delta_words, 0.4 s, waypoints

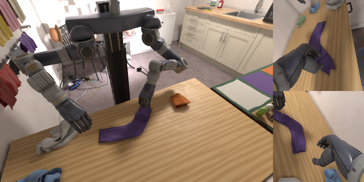R -257 492 335, 0 100 0, 86 0 -50, 50, tips 15 14 124, 21 79 125, 4 80 125, -13 80 122, -28 82 109. L 34 597 549, 4 100 6, 55 -7 83, 26, tips 15 -27 124, 21 -68 125, 4 -68 125, -13 -68 122, -28 -70 109. Base. Camera 1449, -2 67 74, 100 3 0

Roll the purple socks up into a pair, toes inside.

R right 0 open 1t500500500i500500500m500500500r500500500l500500500 L right 6 down 19 away 10 tipnear 6 tipleft 4 close 1t500500500i500501500m500501500r500501500l500501500 B500500500
